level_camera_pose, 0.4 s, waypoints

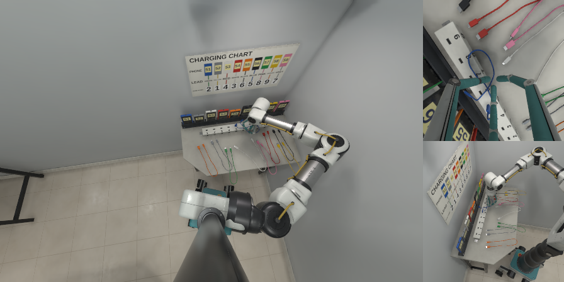R 261 1018 479, 0 100 0, -74 0 -67, 17, tips 0 -15 199, 13 7 200, -13 8 200. Base. Camera 1083, 0 93 36, 100 0 0
R565754370500600500426500433017t500500500i500500500m500500500 B500500500

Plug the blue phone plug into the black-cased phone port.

R566764369500600500439500420017t500501500i499500500m502499500
